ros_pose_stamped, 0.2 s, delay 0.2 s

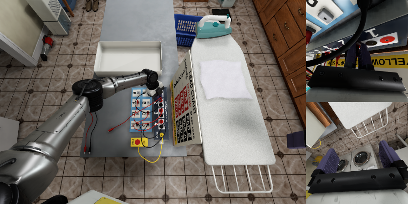R 355 -376 476, 0 0 -100, 0 -100 0, 94. L 544 81 62, -21 -42 -88, 89 -46 1, 10. Head 17 69. Camera 213 17 850, 34 11 -93, 30 -96 0
right_pose: {position: {x: 0.3550, y: -0.3756, z: 0.4764}, orientation: {x: -1.000, y: -0.001, z: 0.000, w: 0.000}}
right_gripper: {position: 0.0940}
left_pose: {position: {x: 0.5444, y: 0.0806, z: 0.0621}, orientation: {x: 0.829, y: 0.504, z: -0.203, w: 0.128}}
left_gripper: {position: 0.0104}
head: {pan: 0.301, tilt: 1.201}

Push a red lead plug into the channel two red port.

right_pose: {position: {x: 0.3552, y: -0.3754, z: 0.4768}, orientation: {x: -1.000, y: -0.001, z: 0.000, w: 0.000}}
left_pose: {position: {x: 0.5446, y: 0.0806, z: 0.0630}, orientation: {x: 0.830, y: 0.504, z: -0.203, w: 0.128}}
left_gripper: {position: 0.0214}
head: {pan: 0.303, tilt: 1.201}
